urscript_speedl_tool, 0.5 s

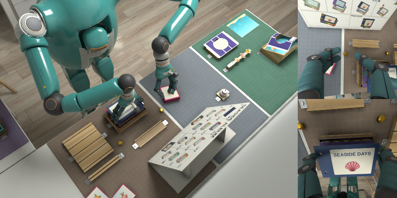R -27 1127 581, 2 100 0, -76 1 -65, 126, tips 0 -83 141, 12 79 143, -12 79 143. L 148 1056 639, 20 87 -45, -77 -14 -62, 34, tips 0 26 145, 12 -25 146, -12 -25 146. Base. Camera 2016, 5 87 50, 100 -6 0

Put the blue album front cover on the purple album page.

speedl(in_tool([0.000, -0.002, 0.017, -0.01, 0.03, 0.00]), a=5) # right
rq_move(0) # right
set_thumb([0.000, 0.000, 0.000]) # right
set_index([0.000, 0.003, -0.001]) # right
set_middle([0.000, 0.000, 0.000]) # right
speedl(in_tool([0.000, 0.000, 0.000, 0.00, 0.00, 0.00]), a=5) # left
rq_move(185) # left
set_thumb([0.000, 0.000, 0.000]) # left
set_index([0.000, 0.000, 0.000]) # left
set_middle([0.000, 0.000, 0.000]) # left
set_base([0.000, 0.000, 0.000])
